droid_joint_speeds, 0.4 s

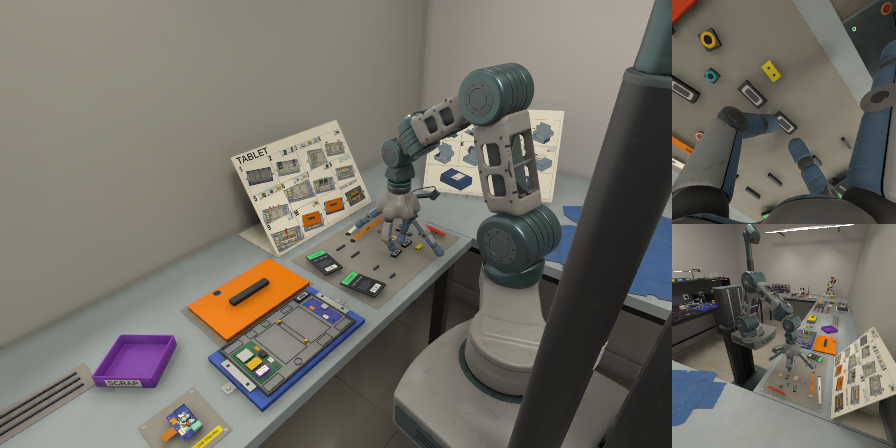R joints 58 -53 14 120 0 46 -108, 478 -166 863, 0 0 -100, -23 97 0, 23, tips 0 -21 157, 124 0 138, 0 21 157, -124 0 138. Torso joints 538. Base. Camera -138 514 1473, 68 -52 -52, -63 -78 -4

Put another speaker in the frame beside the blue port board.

[0.00, 0.00, 0.09, 0.04, 0.00, -0.13, 0.00, 0.86, 0.000, 0.000, 0.000, 0.000, 0.000, 0.000, 0.000, 0.000, 0.000, 0.000, 0.000, 0.000, 0.000, 0.000, 0.000, 0.000]
